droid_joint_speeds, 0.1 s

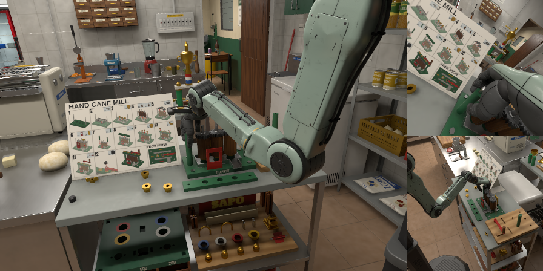R joints 4 6 105 -15 -70 27, 640 -67 101, 14 0 -99, 87 -48 12, 31, tips 19 31 148, 31 81 150, 8 81 150, -13 50 77. Torso joints 834. Camera -122 492 515, 71 -59 -39, -66 -75 -5

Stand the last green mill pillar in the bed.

[0.00, 0.06, 0.18, 0.02, -0.22, -0.06, 0.73, 0.000, 0.000, 0.000, 0.000, 0.000, 0.000, 0.000, 0.000, 0.000, 0.000, 0.000, 0.000, 0.000]
